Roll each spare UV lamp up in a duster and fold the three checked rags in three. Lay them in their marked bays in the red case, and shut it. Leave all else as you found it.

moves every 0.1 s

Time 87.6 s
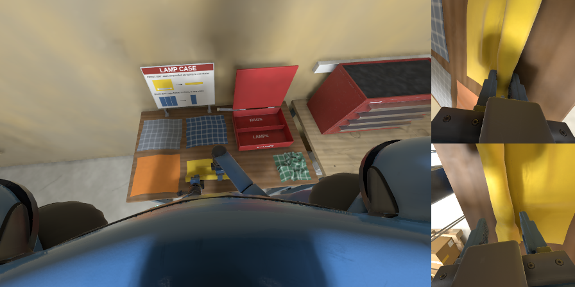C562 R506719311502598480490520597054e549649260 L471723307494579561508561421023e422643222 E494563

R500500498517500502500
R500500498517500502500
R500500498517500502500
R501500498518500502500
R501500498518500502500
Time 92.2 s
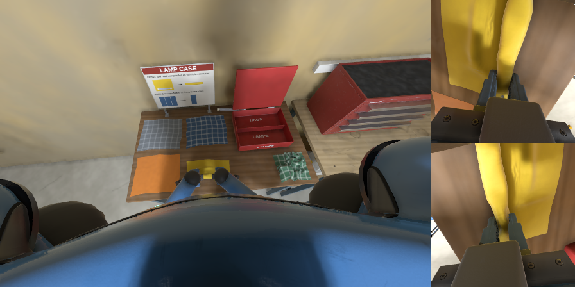C562 R505722311498597524490476597020e565647243 L471723308498598522510522403023e435647225 E494563

R500503500480500498506 L501499500482501498500
R501503499480500498500 L501499500482501498500
R501503499480500498506 L500499500481500498500
R501503499480500497500 L500499500481500498500
R501503499480500497506 L500499501481501498500
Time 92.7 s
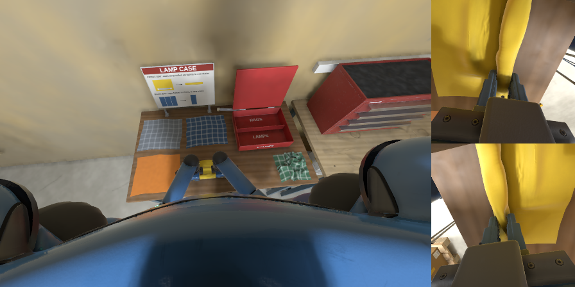C562 R505722312501599488490512599016e553649254 L471723308502599487511487401023e443649240 E494563

R501504499480499497500 L500499501481501498500
R501504499481499497506 L500499500481501499500
R501504498481500497500 L500499501481501499500
R502505498481500498506 L500499501482500498500
R502504498482499498500 L500498501483500498500
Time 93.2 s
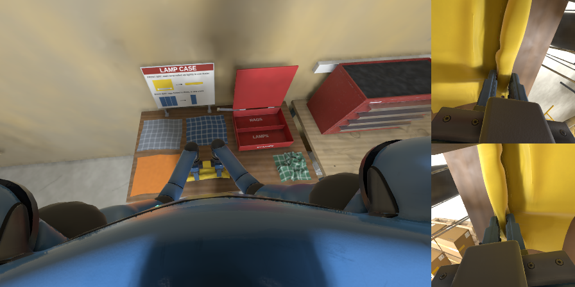C562 R505722312504589454491546588015e542647271 L471723308505588453509453412023e449648259 E494563

R501504497483499498500 L500499501484501498500
R501504497484500498506 L500499500485501498500
R501504498485500498500 L500500500486500499496
R501504498486499498506 L500500501487500499500
R501503498492500499500 L500500501492500499496
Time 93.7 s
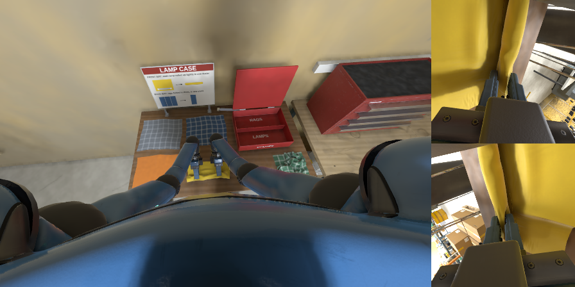C562 R505722312508573432493569572011e533640290 L471723308507572431507431428018e452642279 E494563

R501503497498500500506 L500500500
R501503497500500500506 L500501498500500500496
L500501498
R501504497500500500506 L500501499501500500496
R501504498
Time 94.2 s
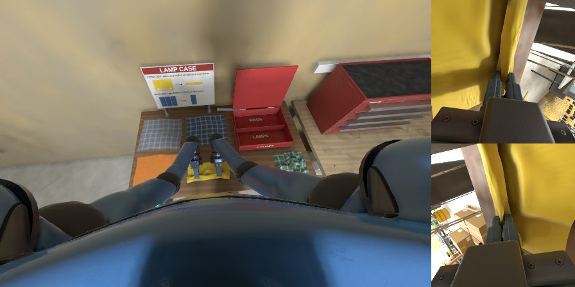C562 R505722312508572431493569572008e532639292 L471722308508572431507430429012e452641281 E494563

R501504499500500501506 L500502500501500500497
hold
R501504498501500500506
hold
L500502499500500501497
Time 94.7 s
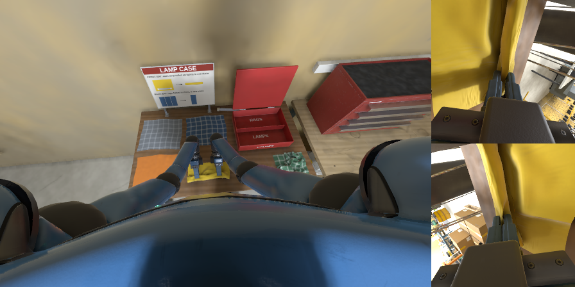C562 R505722312507572431493570572006e533639292 L471722308508572431507430429008e452641281 E494563

R500504498501500500506
hold
L499502500501500500500
hold
R501504498500500501510
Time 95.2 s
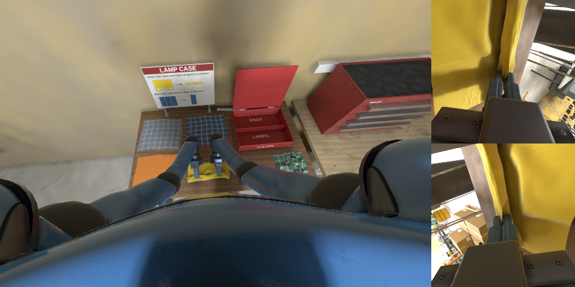C562 R505722312508572431493569572005e533639292 L471722308508571430507430429008e452641281 E494563

R501504499500500500505 L500502500501500501505
R500503500501500500515 L500502501501500501512
L499501501
R501502499
R500500500500500500500 L500500500
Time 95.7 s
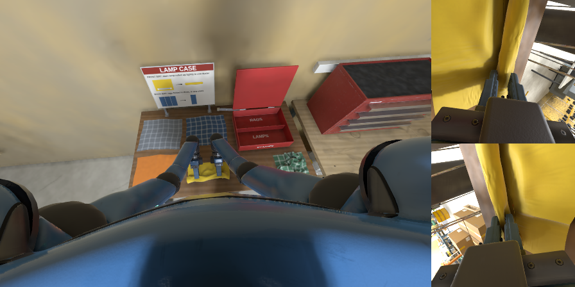C562 R505722312508572431493569572013e533639291 L471722308507572431507430429020e452641281 E494563

hold
R500500500
hold
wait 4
R500497502500500500503 L499498502500500500503
R500494505500500500507 L499495505500500500507
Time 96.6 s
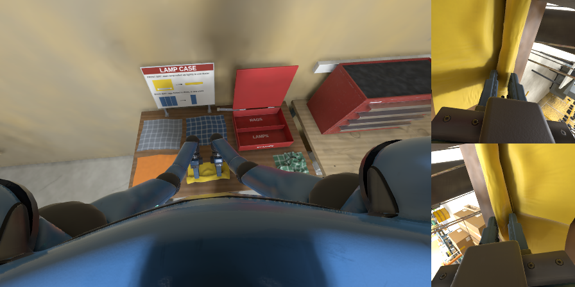C562 R505722312508572431493569572020e533639292 L471722309507572431507431428020e452641281 E494563

R499492507 L500492507
R499492506500500500511 L500492506500500500512
R499494505503500500500 L499493505502500500500
R500496503506500501505 L499495503506500500504
R501497501511500501500 L499497501511500501500
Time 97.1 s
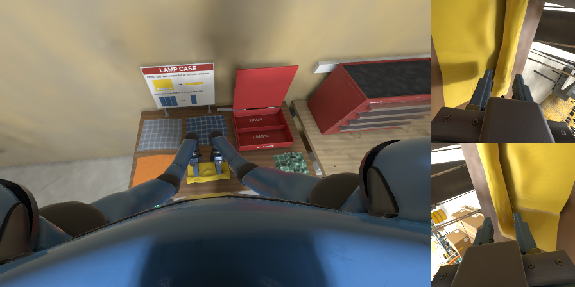C562 R505718315507575435492566575036e534640289 L470718312507575434507434425036e452642278 E494563

R502498500515500502505 L498497500516500502505
R503498499517500502500 L497497499518500502500
R504498499518500502505 L497498498518500502505
R505499498518500502500 L496499497518500502500
R506500497518500502504 L495499496518500502504
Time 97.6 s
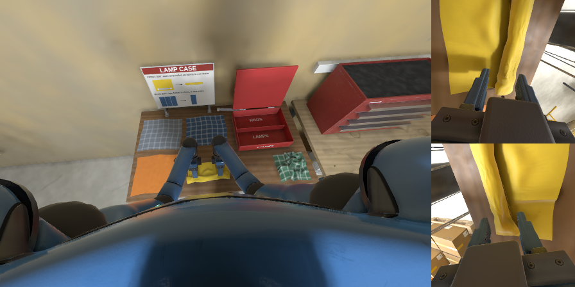C562 R507717316504592462490538592046e543647270 L469717312504593462510462408046e448648258 E494563

R507499496517500502500 L495499494517500502500
R507499494516500502503 L495499493516500502503
R507500492515500502500 L495500492515500502500
R507500491513500502503 L495500491514500502503
R506499492511500501500 L495499491512500501500
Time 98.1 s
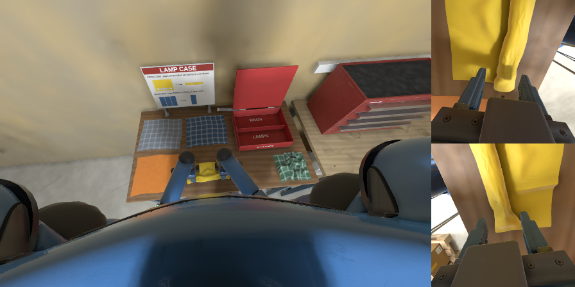C562 R511717312500600491489509599056e554649251 L466716308500600492510492401056e443649237 E494563

R506499493510500501500 L496499492510500501500
L498500495
hold
R500501501500500500500
hold
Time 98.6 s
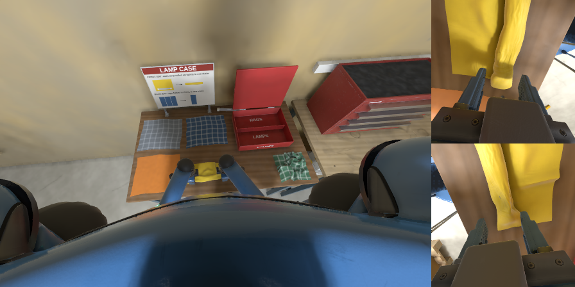C562 R512717310499600500489500599056e559648246 L465716305499600501510501401056e440648230 E494563

hold
hold
R500499499
hold
R500501501500500500506 L500501500
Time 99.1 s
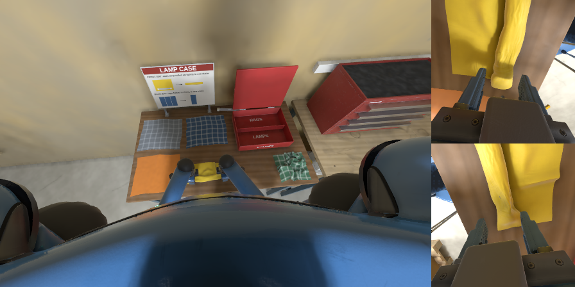C562 R512717310499600500489500599056e559648246 L465716306499600501510501401056e440648230 E494563

R500503502 L500504500
R500504503500500499512 L500505500500500499503
R500505502 L500505499
R500505501 L500506499
R500504501 L500506499
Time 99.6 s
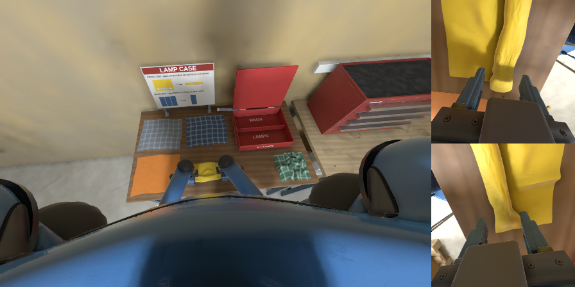C562 R512719311500600500489500599056e558648246 L465719305500600501510500401059e440648230 E494563

R500505501 L500505500
R500505500 L500505500
R500505500 L500505500
R499505500 L500505500
R499505500 L500505500
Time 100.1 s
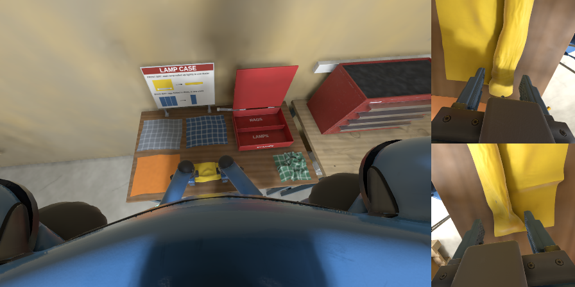C562 R512722311500600500489500599068e558649247 L465722305500600501510501401059e440648230 E494563

R500505500 L500505500
R500505500 L500505500
R500505500 L500505500
R500505500 L500506500
R500505500 L500506500
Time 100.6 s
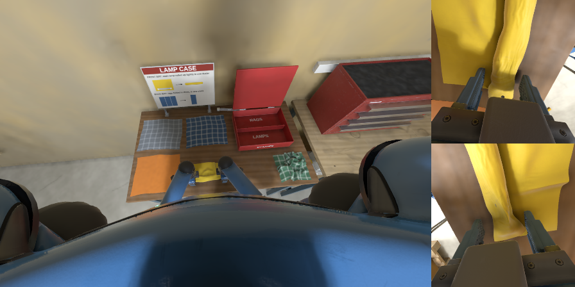C562 R512725311500600500489500599068e557649248 L465725305500600501510501401059e441648231 E494563

R500504500 L500504500
hold
R500501500
L500500499
hold
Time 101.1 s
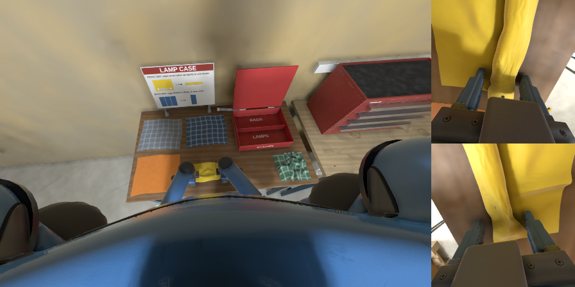C562 R512726311500600500489500599068e557649248 L465726305500600501510501401059e441648231 E494563

R500499500500500500491 L500500500500500500493
hold
R500500499
hold
R501500499500500500492 L500500500500500500494
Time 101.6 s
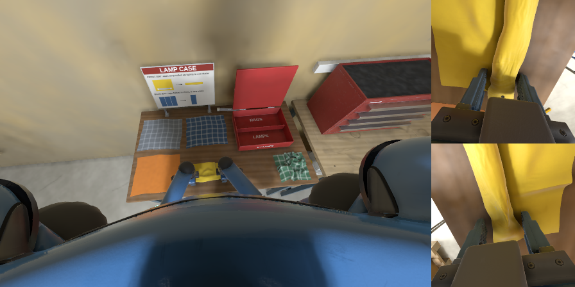C562 R512726311500600500489500599059e557649248 L465726305500600501510501401052e441648231 E494563

hold
R500500499500500500491 L500500500500500500494
hold
hold
hold
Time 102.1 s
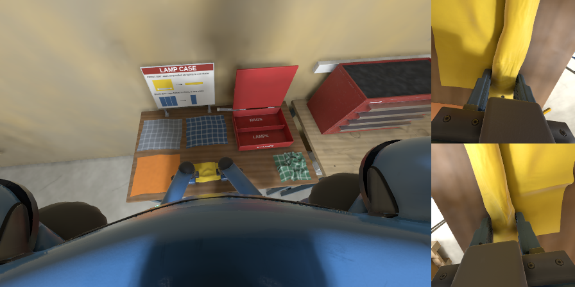C562 R512726311500600500489500599042e557649247 L465726305500600501510501401040e441648231 E494563

R500499500500500500490 L500499499500500500490
R500499499500500500490 L500499499500500500490
R500500499 L500500500500500500504
hold
hold
hold
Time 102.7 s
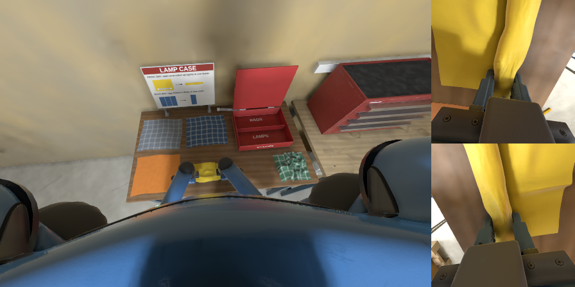C562 R512726311500600500489500599032e557649247 L465726305500600501510501401030e441648231 E494563

R500500500500500500503
hold
hold
R500499500500500500497
hold
